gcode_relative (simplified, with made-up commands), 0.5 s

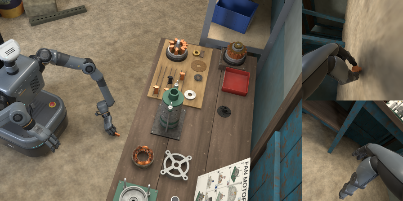R 478 -288 645, 0 0 -100, 100 0 0, 96, tips 17 -13 122, 29 106 123, 6 107 125, -18 107 121. L 567 223 24, 64 6 -76, -32 93 -19, 7, tips 17 -30 124, 25 -62 125, 6 -44 75, -13 -41 67. Base. Camera 1231 -873 2143, -21 56 -80, 91 41 5

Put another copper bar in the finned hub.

T2 G91 G1 X0.0 Y0.0 Z0.0 A0.0 B0.0 C0.0 S0.5
T2 M100 (thumb) 0.7 -8.5 -2.6
T2 M100 (index) -1.6 9.6 -3.3
T2 M100 (middle) 0.0 0.0 -2.3
T2 M100 (ring) -0.1 0.1 -3.0
